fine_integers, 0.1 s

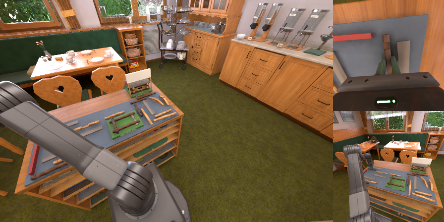R 637 341 785, 0 0 -100, 100 -1 0, 15. Base. Camera -98 -42 1402, 61 -38 -70, -53 -85 0
63689,34093,78515,-22361,-22063,39,1486,0,0,0

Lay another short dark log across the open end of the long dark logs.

63580,33852,79679,-22361,-22062,38,886,-11,7,-1
